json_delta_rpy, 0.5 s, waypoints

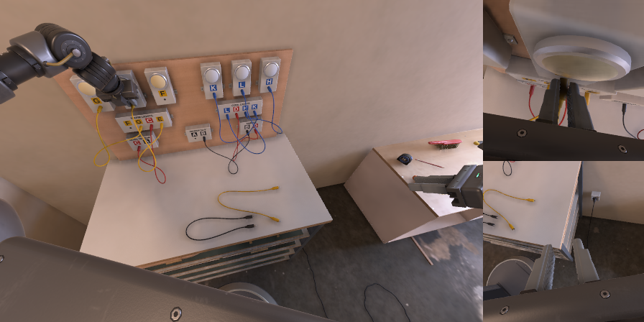R 487 -389 332, 44 48 -76, 74 -67 1, 25. L 642 562 352, 52 24 -82, 42 -91 -1, 12. Base. Head 12 50. Camera 126 16 746, 63 14 -77, 21 -98 0

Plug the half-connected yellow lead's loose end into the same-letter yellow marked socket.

{"right": {"position": {"x": -0.3, "y": 0.2, "z": 0.4}}, "left": {"position": {"x": -0.8, "y": -0.2, "z": -0.2}, "grip": 0.22}, "base": {"forward": 0.1, "left": 0.0, "turn_left": 0.0}}
